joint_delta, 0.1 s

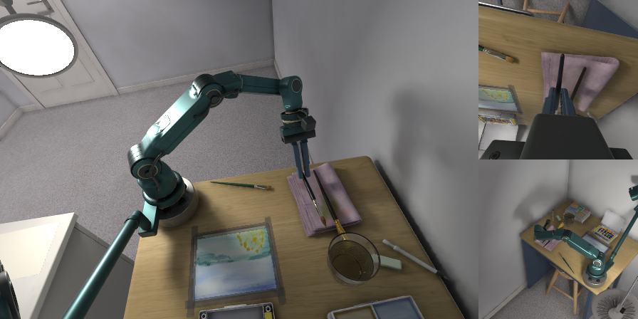R joints -22 55 63 -30 74 -62, 387 -5 803, 5 -50 -86, 100 9 0, 8. Camera 265 -400 1350, -7 66 -75, 98 -8 -16

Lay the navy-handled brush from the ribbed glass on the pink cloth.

R501523511496473522492
